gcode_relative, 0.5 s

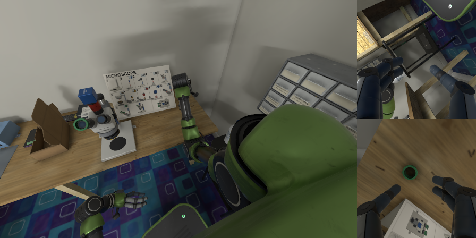R 584 -458 848, 0 -4 -100, -53 85 -3, 61, tips 0 -40 145, 12 38 147, -12 38 146. L 320 20 642, -43 -81 -40, 67 1 -75, 51, tips 0 34 146, 12 -33 147, -12 -33 147. Base. Camera 97 -48 1400, 55 -40 -73, -59 -81 0

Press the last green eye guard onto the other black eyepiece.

T1 G91 G1 X-1.3 Y-15.7 Z-12.0 A1.4 B-0.1 C-0.7 S60.9
